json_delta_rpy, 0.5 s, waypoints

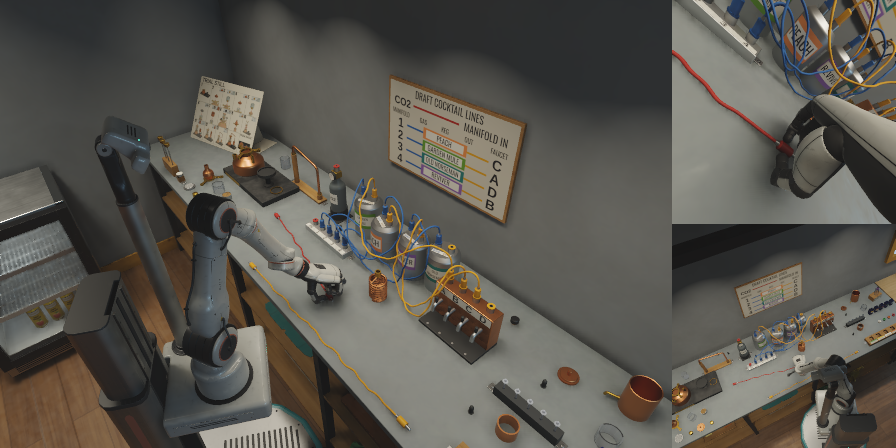R 431 306 799, 11 -15 -98, 96 27 6, 11, tips 24 43 154, 25 88 156, 9 63 90, -14 60 81, -31 59 73. Base. Camera 301 -844 2029, 12 78 -61, 98 -19 -6

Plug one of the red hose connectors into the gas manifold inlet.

{"arm": {"position": {"x": 0.2, "y": 0.3, "z": 0.5}, "grip": 0.19, "thumb": {"thumb_x": 0.0, "thumb_y": -10.0, "thumb_z": 1.0}, "index": {"index_x": -0.3, "index_y": 6.9, "index_z": 0.1}, "middle": {"middle_x": -1.0, "middle_y": -1.8, "middle_z": 14.3}, "ring": {"ring_x": 0.1, "ring_y": -2.5, "ring_z": 11.7}, "little": {"little_x": 1.2, "little_y": -2.7, "little_z": 8.7}}, "base": {"forward": -0.1, "left": 0.2, "turn_left": 0.0}}
